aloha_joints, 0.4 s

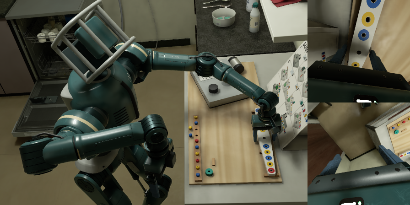R joints -17 131 34 108 -49 87 -144, 382 -292 338, 0 0 -100, 0 100 0, 110. L joints 80 22 -91 47 -93 80 -46, 614 217 33, 0 0 -100, -95 -31 0, 65. Torso joints 439. Base. Camera 709 -885 1236, -35 66 -66, 92 36 -13
[1.395, 0.386, -1.597, 0.828, -1.627, 1.394, -0.807, 0.59, -0.297, 2.293, 0.591, 1.882, -0.863, 1.526, -2.522, 1.00, 0.439, 0.000, 0.000, 0.000]

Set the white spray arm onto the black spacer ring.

[1.394, 0.384, -1.602, 0.829, -1.634, 1.391, -0.801, 0.36, -0.297, 2.293, 0.591, 1.882, -0.863, 1.526, -2.522, 1.00, 0.439, 0.000, 0.000, 0.000]
